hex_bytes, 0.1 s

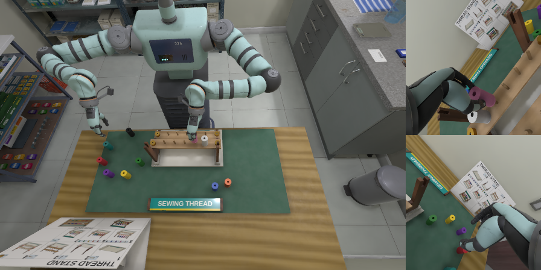R -446 647 388, 0 100 0, -1 0 -100, 25, tips 13 13 104, 13 65 105, 5 36 62. L -77 710 383, 2 100 -2, 19 1 98, 13, tips 14 -21 104, 14 -56 105, 6 -38 52. Base. Camera 913, -5 88 48, 100 5 0

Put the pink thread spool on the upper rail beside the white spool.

800800800800800800B1D8008008008008008008008008007FE7FC819800800800FFF800800800800800800800800800800800800
